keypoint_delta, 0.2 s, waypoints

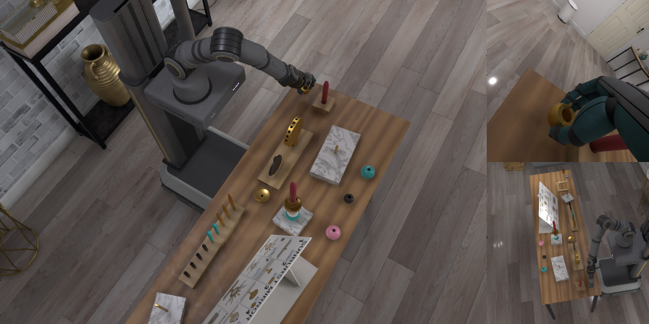R 111 1314 1012, 0 100 0, 74 0 67, 32, tips 13 21 105, 20 66 106, 3 64 107. Base. Camera 2103, -9 88 47, 99 10 0

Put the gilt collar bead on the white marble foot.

R500492500511501510489501489t500504499i500498500m500498500 B500500500
